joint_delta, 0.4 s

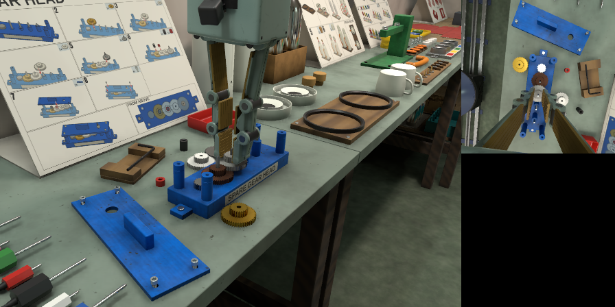R joints -20 60 93 0 27 -71, 814 291 69, 0 0 -100, 100 2 0, 21. Torso joints 233. Base. Camera 464 774 331, 53 -73 -42, -80 -60 4

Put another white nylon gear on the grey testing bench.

R500475495500529500493 B500500500
